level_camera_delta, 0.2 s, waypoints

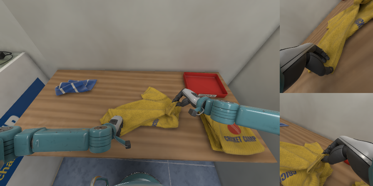R 179 468 328, -43 89 19, 0 -21 98, 0, tips 15 39 125, 22 49 125, 4 46 125. L -104 564 224, 0 100 0, -6 0 -100, 27, tips 15 -26 124, 21 -68 126, 4 -68 125. Base. Head 0 50. Camera 580, 0 77 64, 100 0 0

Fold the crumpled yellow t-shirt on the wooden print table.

R500500500t506537480i496474486m502489493 L499503498499500500491t500496500i500506499m500505500
